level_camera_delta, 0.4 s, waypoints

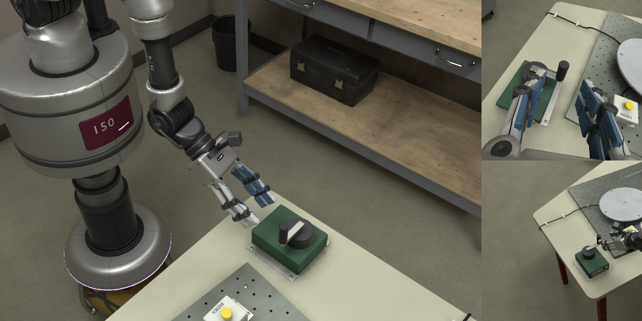R 16 790 667, 65 64 -41, -54 0 -84, 54. Camera 1741, -1 70 71, 100 2 0

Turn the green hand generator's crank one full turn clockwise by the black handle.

R561534462500500500484
